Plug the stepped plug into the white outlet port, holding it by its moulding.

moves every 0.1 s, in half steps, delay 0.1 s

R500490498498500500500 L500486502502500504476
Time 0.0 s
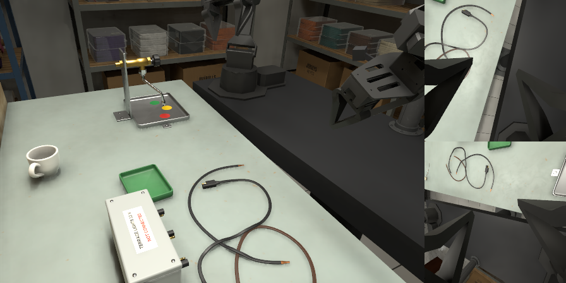C531 R507544441497586450428533562066 L550555358479588543589498546066

R497494494498504496500 L493490505505498505500
R494500485501510490500 L482494514511496507500
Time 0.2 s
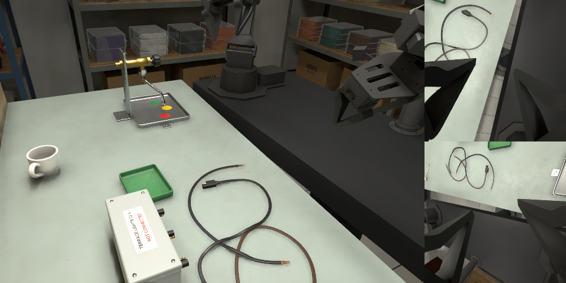C531 R507544441497586450428533562066 L550555358479588543589498546044

R487506474506520481500 L467502524521492511500
R482512464509526473500 L454512533529488512500
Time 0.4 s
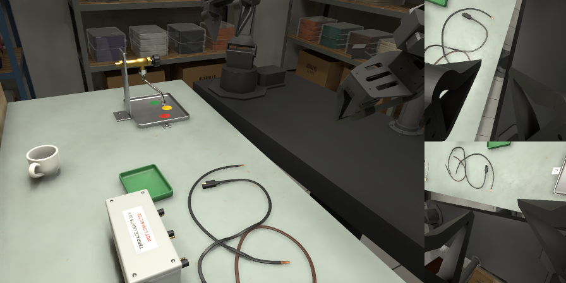C531 R507545441498587451431534564066 L549555359477586546589499546042

R481516459512532467500 L443522537533484512500
R479518457514534465500 L437526539533480512500
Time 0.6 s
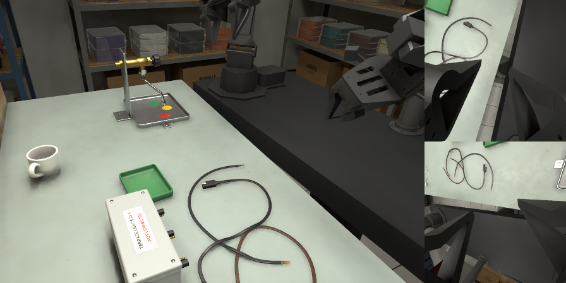C531 R505546438501589454438537569066 L546556362473582551587498549042

R479518455514536465500 L435528540533476514500
R478520453514536465500 L437528541533474514500
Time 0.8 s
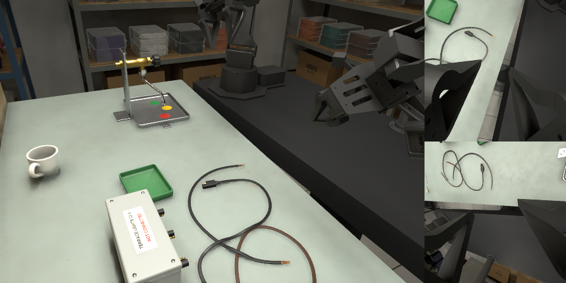C531 R504548435505590457449539576066 L541558365468576557585496553042

R478518453512536465500 L438530543529472514500
R480518453513536463500 L438530543527470513500
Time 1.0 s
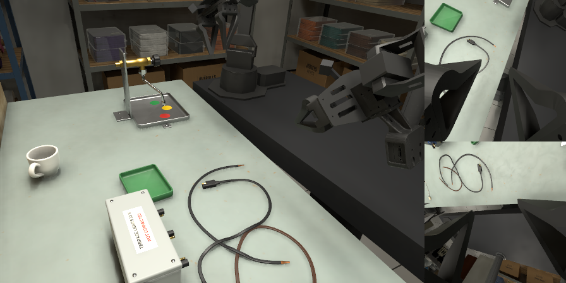C531 R503551432510591460460540583066 L536560368461570561581495558042

R479516455513536463500 L437532541523466513500
R479514455513536463500 L437532537520464515500
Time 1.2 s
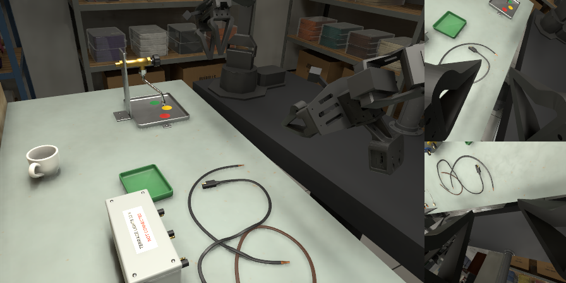C531 R501553429515592463472540587066 L531563371454564562577494564042

R479514455513536463500 L439530537517462512500
R479512455513536463500 L441526537513462512500
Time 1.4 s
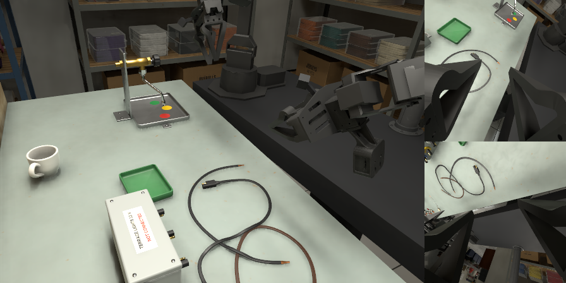C531 R500555426520591465485538591066 L526565374446559560571493570042

R481512455515536463500 L443524535509460509500
R481512455515536463500 L445520536507460509500
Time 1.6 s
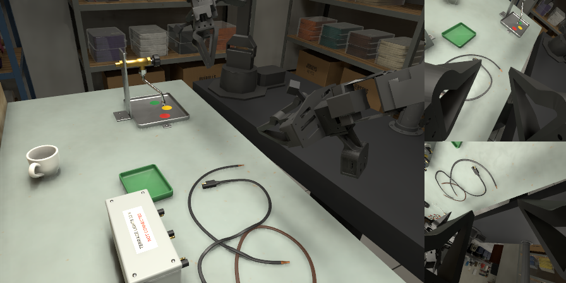C531 R498556423526591466497535594066 L522568377439556556564492577042

R483510456515534463500 L446516532503460508500
R483510458515534463500 L448516530501458508500
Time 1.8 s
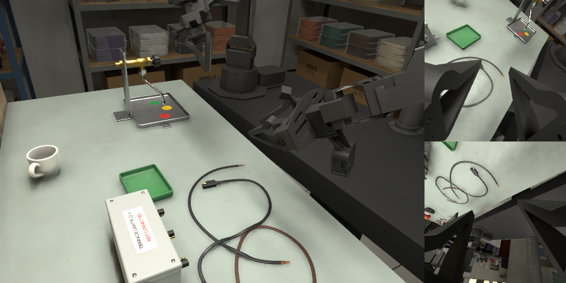C531 R497558420532589468510530595066 L518571379432554550555492583042

R483510460515534463500 L452516526499458506500
R483510460515534463500 L454518527498458502500
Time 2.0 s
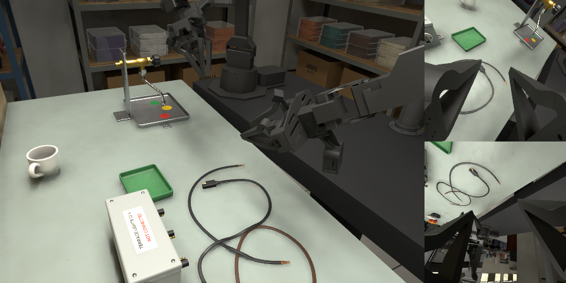C531 R496560417537587469521524595066 L515573381427553542546493589042

R483508460515534463500 L459516523496460500500
R485508460515532463500 L465518522497458496500
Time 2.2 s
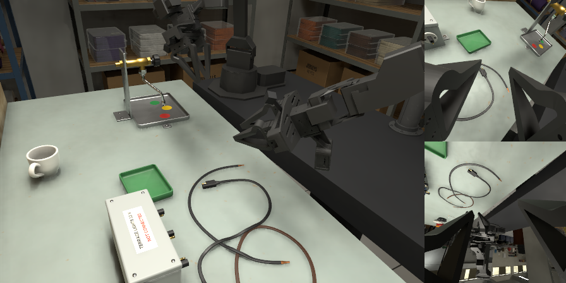C531 R495561414543585469532517593066 L511575383422553533536495593042

R484506462517532464500 L470518518499458492500
R486506462517530464500 L474516517497460490500
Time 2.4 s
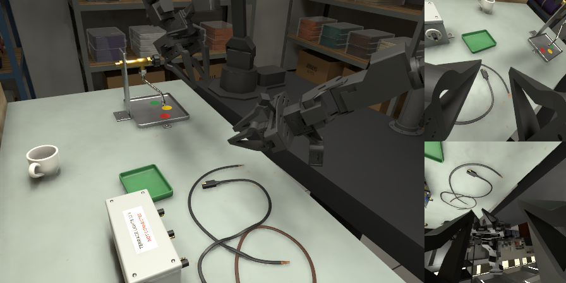C531 R494563411548582469541509591066 L509578384420555523526496597042

R486504462517530462500 L476516515497462488500
R486504462517528462500 L478516513498462486500
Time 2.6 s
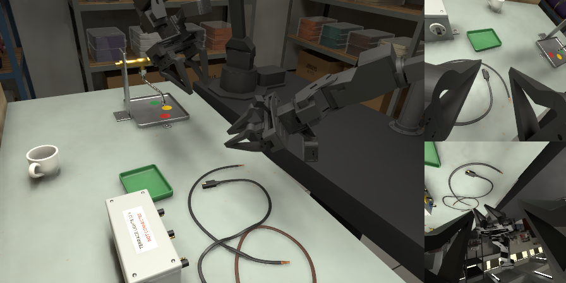C531 R493564409554579470549500587066 L507580384420558514515497599042

R486502464519528460500 L480516514500464484500
R488502464519528460500 L484516512500464482500
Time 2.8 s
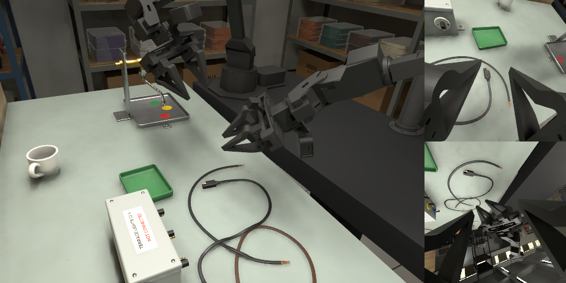C531 R492566406559574469556489583066 L505583385422562505505498600042

R490500465519526460500 L487516510502466480500
R492500467521524460500 L491516511503466478500
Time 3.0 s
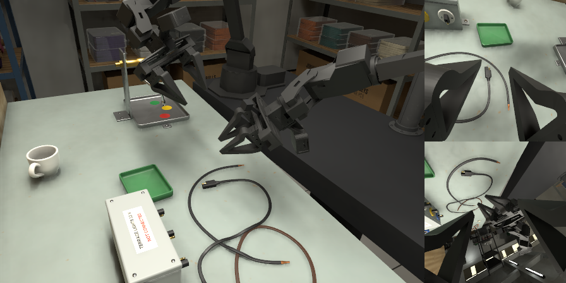C531 R491567404565570469560478577066 L504585385425566497495498600042

R494498469521524460500 L491514509505468476500
R493498471521522460500 L493512505505470474500
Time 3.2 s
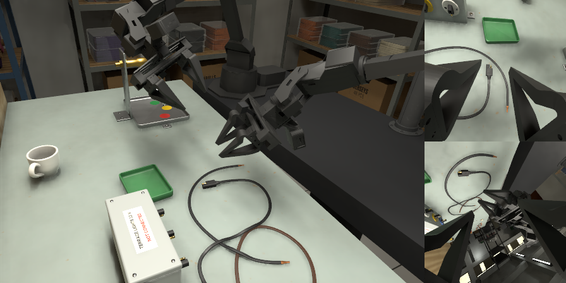C531 R491568401570564469562467571066 L504587386430571491486499599042

R493496473521520462500 L494510503507474475500
R493494477518516464500 L494508501509478477500
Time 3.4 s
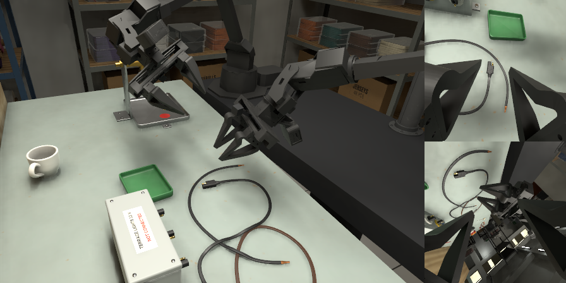C531 R491569399575559469562455564066 L504590386436576486478500598042

R494492481516514470500 L494504501509482479500
R494490485511510477500 L494500501508486485500
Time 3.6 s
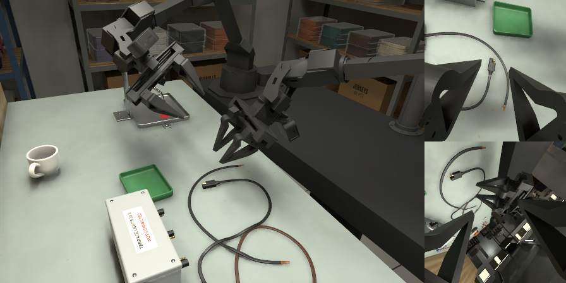C531 R491569398579553469560445558066 L504592386443580484473500596042

R495488489506506485500 L494494501505490491500
L494488501504494497500
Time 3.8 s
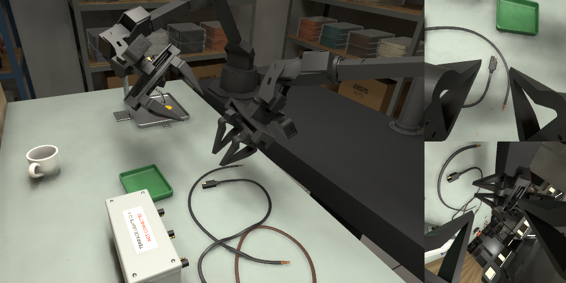C531 R490570397581550469558439554066 L504593386448584483469500595042

R497484496498502496500
hold
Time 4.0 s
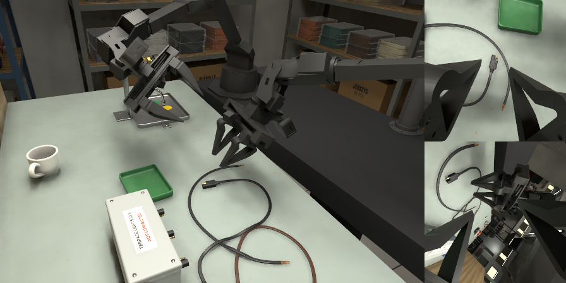C531 R490570397582548469557437553066 L504593386449585483468500595042

hold
hold
hold
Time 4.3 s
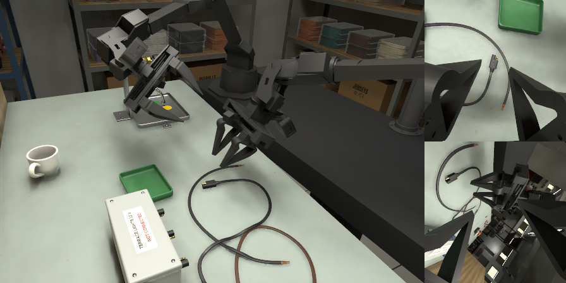C531 R490570397582548469557437553066 L504593386450585483468500595042

L486494500502502504496
L478508499500504504500
L476530499498506502500
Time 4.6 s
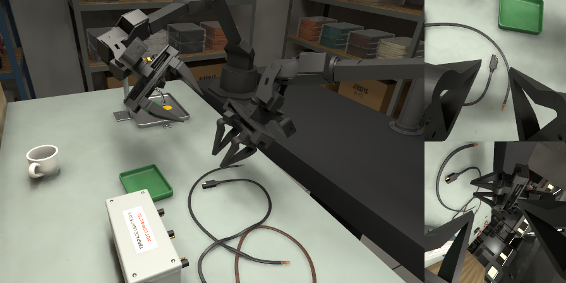C531 R490570397582548469557437553066 L504594386450585483468500595038

L476544497498506502500
L480552496498504502500
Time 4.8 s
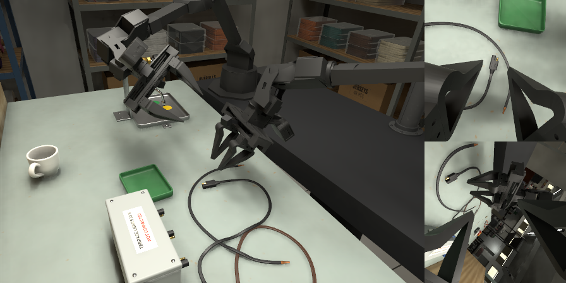C531 R490570397582548469557437553066 L503597386450585483469501595038

L484552496500504502500
L488544497500502502500
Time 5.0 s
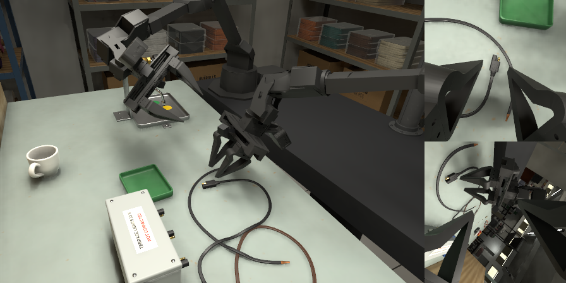C531 R490570397582548469557437553066 L502601385450585482470502595038

L492532497
L494518497
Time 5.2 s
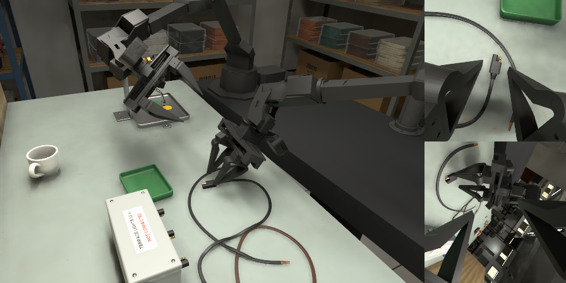C531 R490570397582548469557437553066 L501606385450585483471503596038

hold
hold
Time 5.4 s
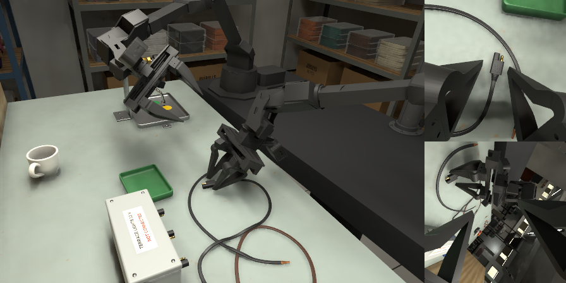C531 R490570397582548469557437553066 L501609385450585482471503596038

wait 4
L494482499502500502500
L492470501503500504500
L490452503503500506500
L487438505505500511500
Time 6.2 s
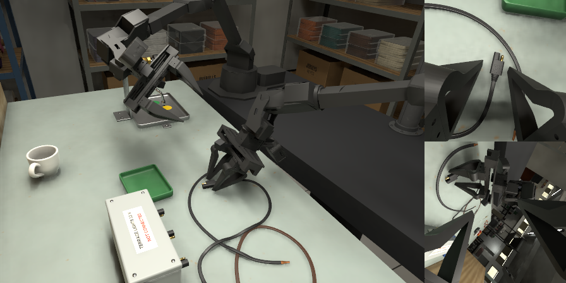C531 R490570397582548469557437553066 L501609385450585482472503596038

L491442507503500508500
L495454507501498508500
L499468508502498504500
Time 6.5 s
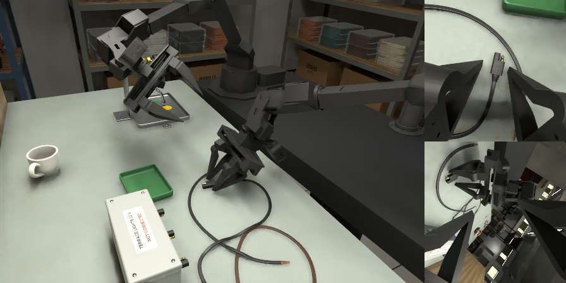C531 R490570397582548469557437553066 L501609385450585482471504596038

L499480508500500504500
L497486510
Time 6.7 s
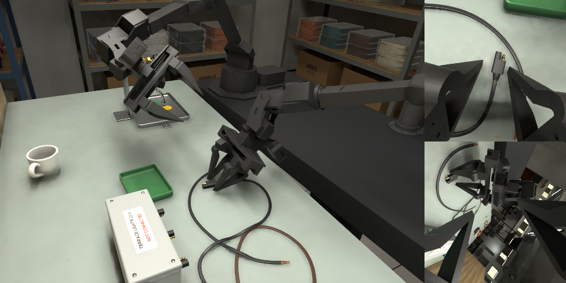C531 R490570397582548469557437553066 L502609385451585481471505596038

L497490512502502504500
hold
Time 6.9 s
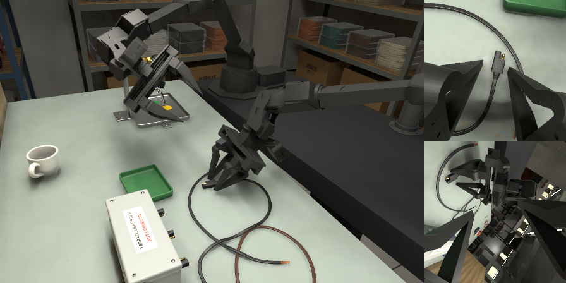C531 R490570397582548469557437553066 L502609385450585481471505596038

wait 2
L497490510502502504500
hold
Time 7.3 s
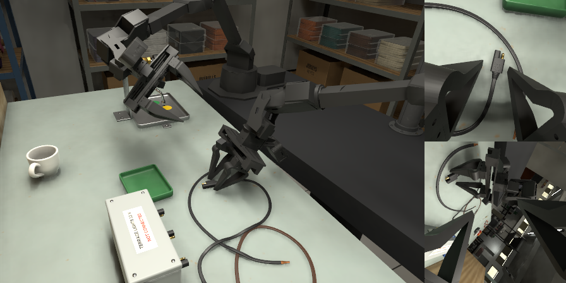C531 R490570397582548469557437553066 L502609385450585481471505596038

hold
hold
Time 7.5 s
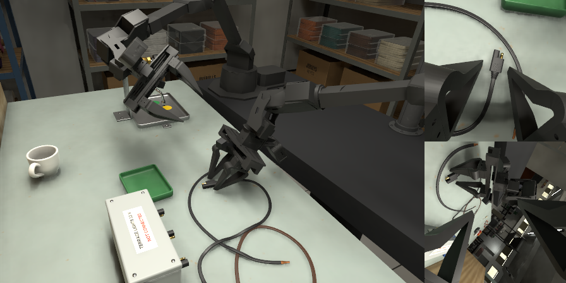C531 R490570397582548469557437553066 L502609386450584481471504596038

hold
L496490503502502502462
hold
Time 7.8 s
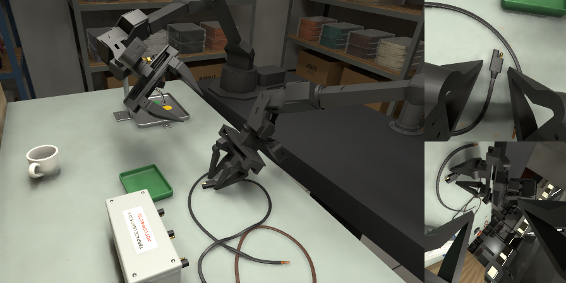C531 R490570397582548469557437553066 L502609386450584481471504596038

hold
hold
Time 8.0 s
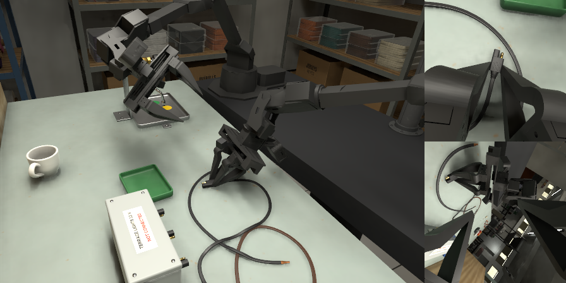C531 R490570397582548469557437553066 L502609386450584481472504596016

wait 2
R495486495501504494474 L496466503503500506500
R491486495506506487500 L494438503507500509500
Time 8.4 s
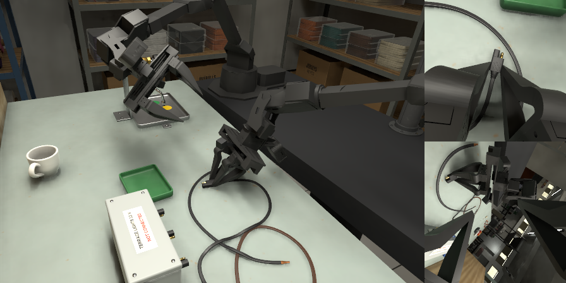C531 R490570397582548469557437553066 L502609386449584482472504596016

R487488492511510477500 L492398503508504513500
R483490490516512472500 L492356503510508517500
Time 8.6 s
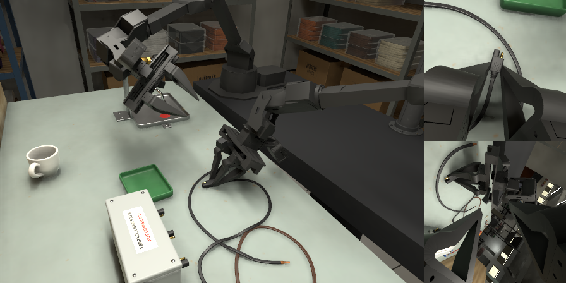C531 R490570396583546469556435551040 L502609386449584481472504596016

R485490488518512468500 L491320505509520521500
R489490489520510466500 L495308505505532523500
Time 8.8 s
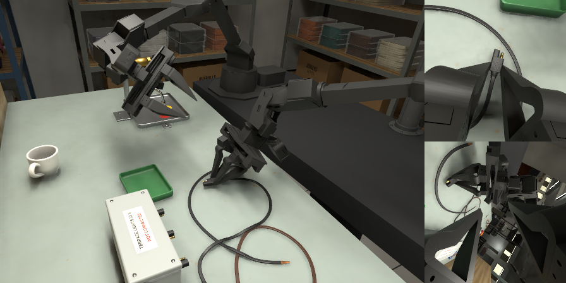C531 R489570396585542468552428546040 L502606386449584482473504596016

R495490487520508466500 L505320507499540522500
R503488488520504466500 L513338506495544522500
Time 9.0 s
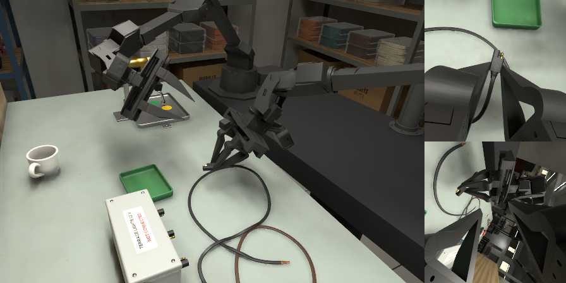C531 R488571395588536468547421539040 L502595386445582487480503598016

R509486489520502466500 L519356506492544519500
R515486490522500466500 L525370507490544519500
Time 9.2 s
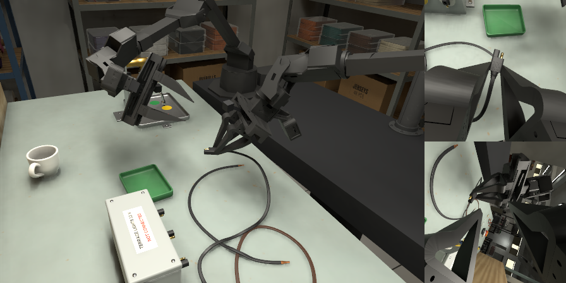C531 R489571394590530469540414533040 L503587387441580491492505600016

R519486490520498468500 L528386505490542515500
R522486489518496470500 L528402505490538515500
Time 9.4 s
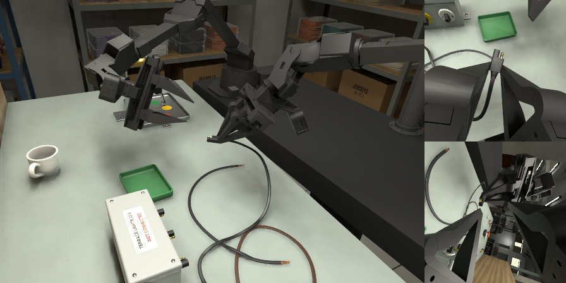C531 R489571394592524470532409526040 L504580387438578495503509599016

R521484491513494475500 L522416503495530511500
R519484492508494483500 L518428502497522512500
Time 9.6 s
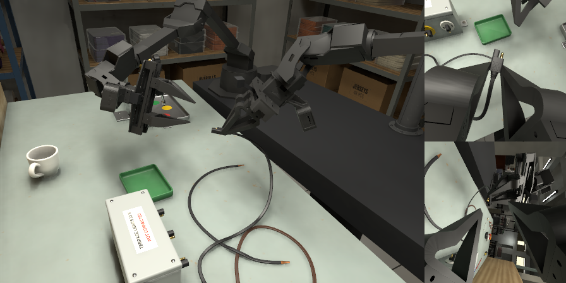C531 R491571393594518472524405520040 L507577387437577498514514598016

R513484494503496490500 L512436501501514510500
hold
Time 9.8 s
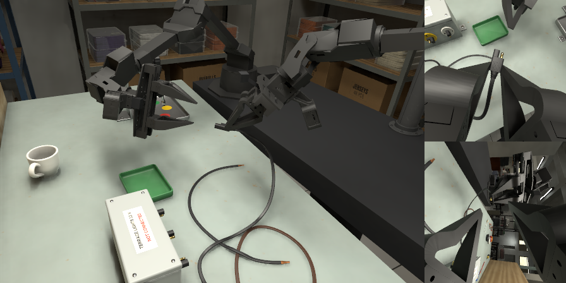C531 R492571393596513474518403516040 L508575387436577500521517596016

L504444502
hold
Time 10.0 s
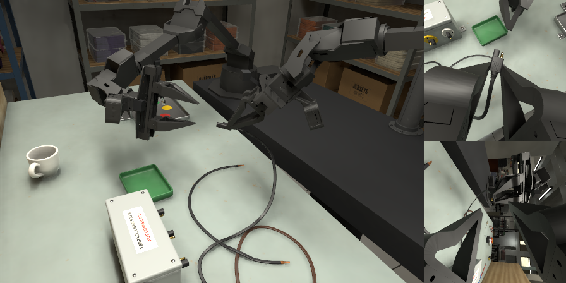C531 R493572393596512474516402515040 L509574387436577501523518596016

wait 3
R509474493494500501500
R520466488492502501500
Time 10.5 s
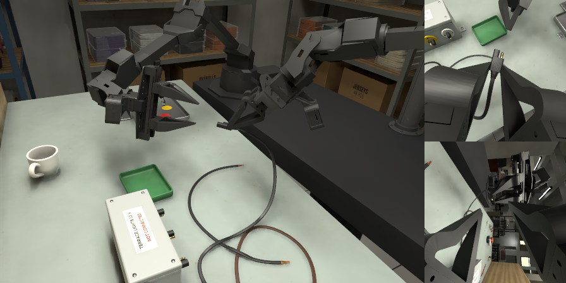C531 R493572393596512474516402515040 L509574387436577501523518596016

R535462480490502501500
R547462476488504501500
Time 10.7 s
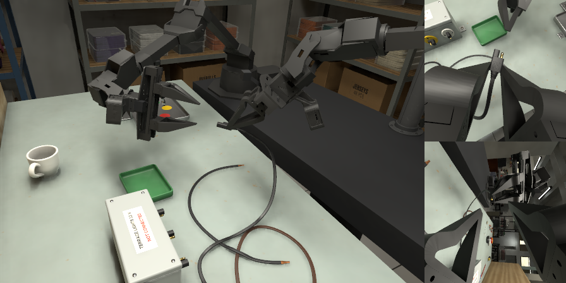C531 R494572392596511474515402515040 L509574387436577501523518596016

R559460475488502501500
R566460474488502501500
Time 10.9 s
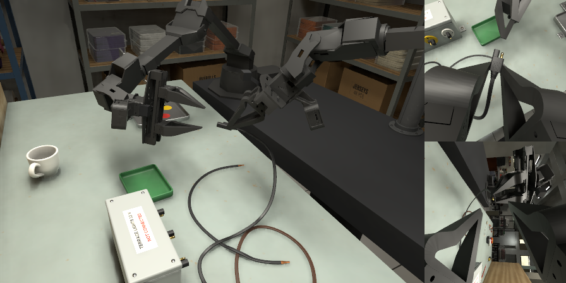C531 R497573390596510473514402515040 L509574387436577501523518596016

R559454479
R546454483
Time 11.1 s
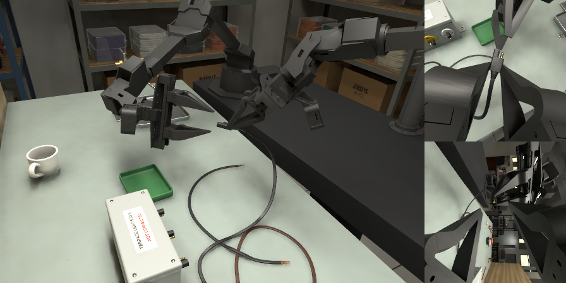C531 R502574388596509473513402515040 L509574387436577501523518596016

R529450489
hold
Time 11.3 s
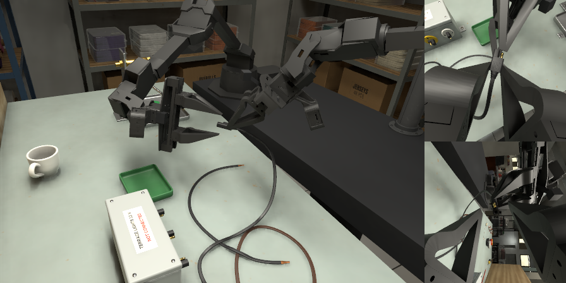C531 R505574387596509473513402515040 L509574387436577501523518596016

hold
hold
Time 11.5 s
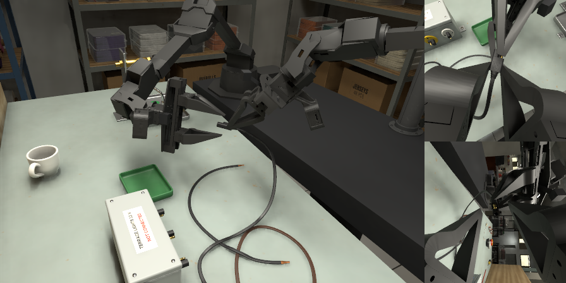C531 R506575387596509473513402515040 L509574387436577501523518596016

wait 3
R504448498489500505460
hold
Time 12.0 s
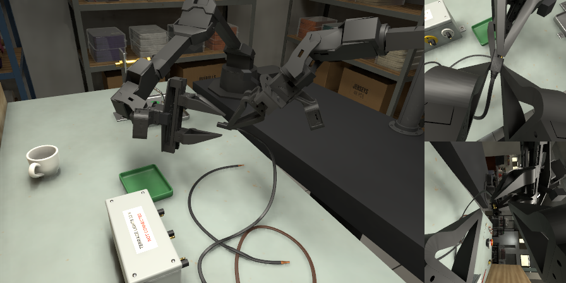C531 R506575386596509473513402515040 L509574387436577501523518596016

hold
hold
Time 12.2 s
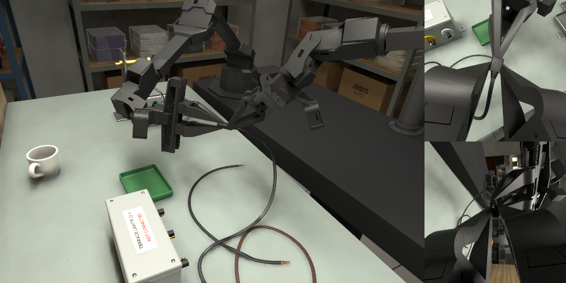C531 R506574386596509473513402514009 L509574387436577501523518596016

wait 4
L502446504505502509518
hold
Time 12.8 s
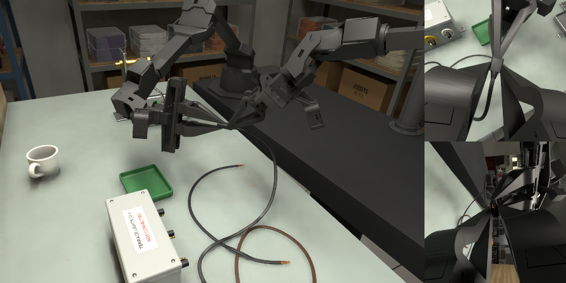C531 R506574386596509473513402514008 L509574387436577501523518596016

hold
hold
